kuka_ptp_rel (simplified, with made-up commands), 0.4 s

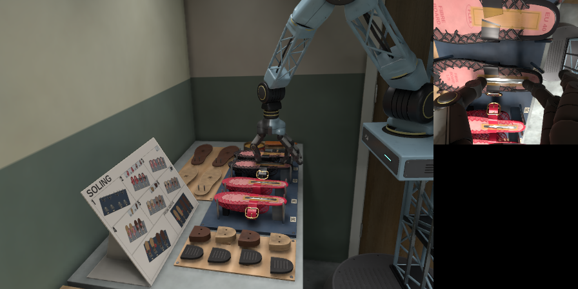R joints -33 37 -54 131 53 38 127, 526 -99 93, 0 0 -100, -99 14 0, 75, tips 0 -52 176, 30 110 167, 0 46 178, -30 113 166. Torso joints 488. Camera 593 1146 604, 12 -94 -33, -99 -10 -6

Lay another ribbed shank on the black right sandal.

GRIP(87.3)
SET_thumb({thumb_x 0.0, thumb_y -12.4, thumb_z 1.1})
SET_index({index_x 0.0, index_y 7.5, index_z -5.2})
SET_middle({middle_x 0.0, middle_y 15.7, middle_z 1.2})
SET_ring({ring_x 0.0, ring_y 7.6, ring_z -5.7})
